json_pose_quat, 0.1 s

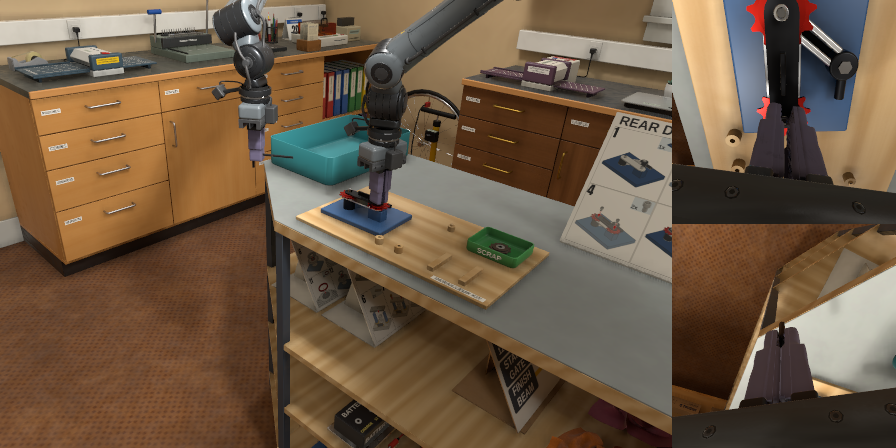R 490 -225 992, 0 0 -100, -85 -52 0, 4. L 380 42 939, 0 0 -100, -98 21 0, 8. Base. Camera 1254 641 1409, -69 -56 -46, -65 76 4
{"right": {"position": [0.490, -0.225, 0.992], "rotation": [0.002, -0.872, 0.489, 0.000], "gripper": 0.004}, "left": {"position": [0.380, 0.042, 0.939], "rotation": [0.002, 0.628, -0.778, -0.001], "gripper": 0.008}, "base": [0.000, 0.000, 0.000]}

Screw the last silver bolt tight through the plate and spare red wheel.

{"right": {"gripper": 0.000}, "left": {"rotation": [0.002, 0.528, -0.849, -0.001], "gripper": 0.023}}
